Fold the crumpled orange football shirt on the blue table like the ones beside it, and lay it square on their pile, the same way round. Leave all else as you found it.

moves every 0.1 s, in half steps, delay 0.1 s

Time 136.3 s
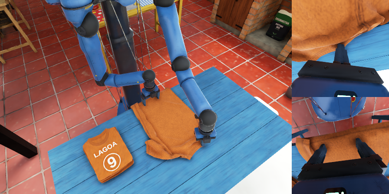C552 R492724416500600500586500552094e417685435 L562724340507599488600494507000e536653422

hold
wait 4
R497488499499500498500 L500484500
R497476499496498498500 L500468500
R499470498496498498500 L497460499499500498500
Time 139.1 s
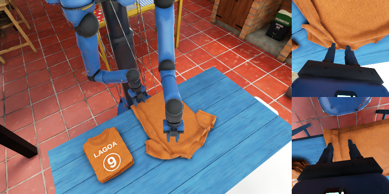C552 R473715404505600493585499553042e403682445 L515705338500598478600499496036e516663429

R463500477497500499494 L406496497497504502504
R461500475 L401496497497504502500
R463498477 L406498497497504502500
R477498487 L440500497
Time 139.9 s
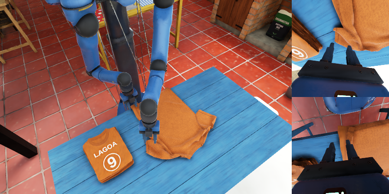C552 R463715399506599492585500553036e401680452 L491704337498597476600500493040e506662429

R500500500
hold
R501500497
hold
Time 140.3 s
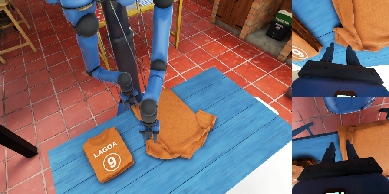C552 R463715399506599492585500553036e401680452 L491704337498597476600501493040e506662429

hold
hold
R501500502 L508500533
R503500505 L518502565498500501500
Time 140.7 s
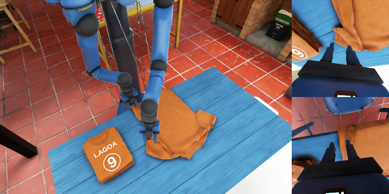C552 R464715398506600492585500553036e401680452 L492704338498597476600501493040e506662429

R505500507503502501500 L521504577
R505498507 L521504577
R505500504501500502500 L519506574498500501500
R504500502501500502500 L517506571
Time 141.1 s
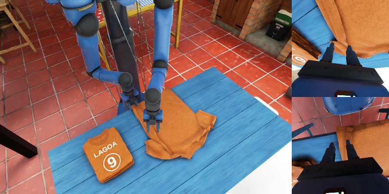C552 R465715399505600493585499552036e402681451 L497705356497596474600501493040e510674446

R502500503 L519506570
R502500503501500502500 L517506568500498500500
R502502503 L517508568498498501500
R502502503503500501500 L516508566
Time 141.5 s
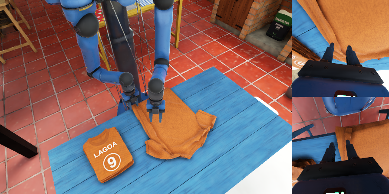C552 R465715400504600494585500552036e402681450 L500706370497596473600502494040e512679457

R502500503 L515508568503500501500
R502500503501500502500 L514510570506500498500
R501500502501500502500 L516510574509500499500
R501500502 L516510576509500499500
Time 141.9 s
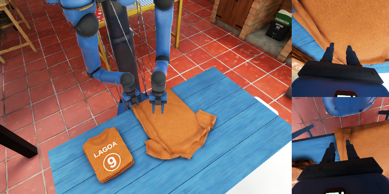C552 R466716401503600495585500552036e403681449 L503708385497597475600502494040e514683471

R501500502501500502500 L515512575509500499500
R501502502 L515514575509500499500
R502502499503500501500 L514514570507500500500
L514514566507500500500
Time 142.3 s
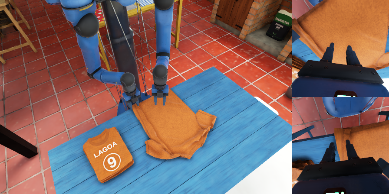C552 R466716401502600496585500552036e403682449 L507711402497598481600501494040e516685484

R500502500501502502500 L511514558509500499500
R499504503 L508514548509500499500
R498506501501500502500 L508516536509500499500
R500508500 L505516525509500499500
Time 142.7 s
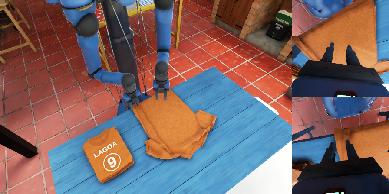C552 R466717401501600498586500551036e404682448 L509715415498599488600501494040e517685496

R500510500503500501500 L503516515509500499500
R500512500 L502518511509500499500
R500514500 L502520506509500499500
R500516500501500502500 L501520504509500499500
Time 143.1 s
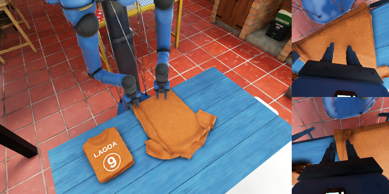C552 R466719401501600499586500551036e404682448 L510718417499600494600501494040e517685496

R500516500 L501522504509500499500
R500514500503500501500 L499520503509500499500
R500508500 L501512502
hold
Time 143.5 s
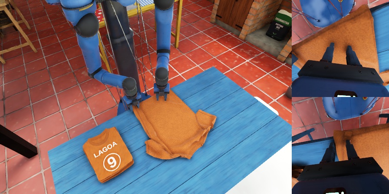C552 R466723401500600500586500551036e404682448 L510723418500600500600500494040e517685495

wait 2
R500500500
hold
R500502500 L500502500
hold
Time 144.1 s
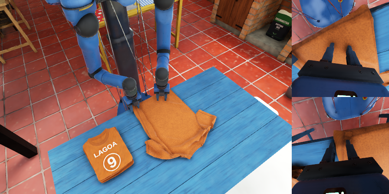C552 R466723401500600500586500551036e404682448 L510723418500600500600500494040e517685495

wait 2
R500502500 L499500498
hold
L500502500
hold
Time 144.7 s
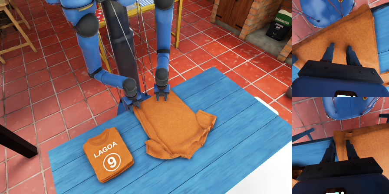C552 R466723401500600500586500551036e404682448 L510723418500600500600500494040e517685495

R498502501
hold
R499500498
R498500497 L500502500
